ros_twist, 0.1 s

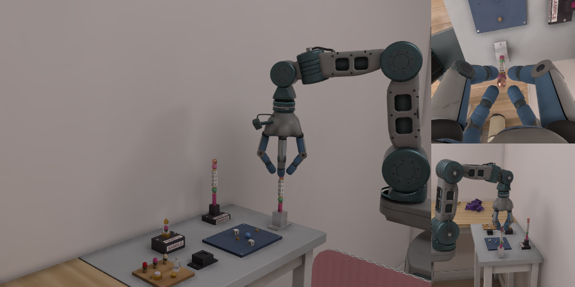R 535 59 171, 0 0 -100, 46 -89 0, 27, tips 0 -23 158, 23 0 157, 0 23 157, -23 0 157. Camera -74 1249 521, 56 -80 -21, -82 -57 1

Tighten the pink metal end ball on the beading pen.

twist: {linear: {x: 0.000, y: 0.000, z: 0.000}, angular: {x: 0.00, y: 0.00, z: 0.00}}
gripper: {position: 0.017}
thumb: {thumb_x: 0.000, thumb_y: 0.000, thumb_z: 0.000}
index: {index_x: 0.000, index_y: 0.000, index_z: 0.000}
middle: {middle_x: 0.000, middle_y: 0.000, middle_z: 0.000}
ring: {ring_x: 0.000, ring_y: 0.000, ring_z: 0.000}
